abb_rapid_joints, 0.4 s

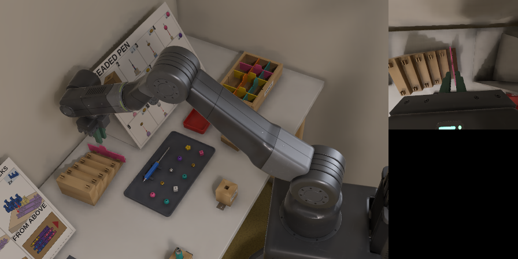R joints 8 62 51 0 67 8, 714 -156 862, 0 0 -100, -27 -96 0, 11. Torso joints 446. Base. Camera 143 755 2069, 18 -62 -76, -98 -21 -6
MoveAbsJ [7.8,61.8,51.0,-0.1,67.1,7.8], vmax, fine, tool0;
g_MoveTo 10.7;
Set_torso [445.6];
Set_base [0.0,0.0,0.0];

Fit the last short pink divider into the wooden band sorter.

MoveAbsJ [7.8,62.5,49.8,-0.1,67.7,5.2], vmax, fine, tool0;
Set_base [0.1,0.1,0.0];
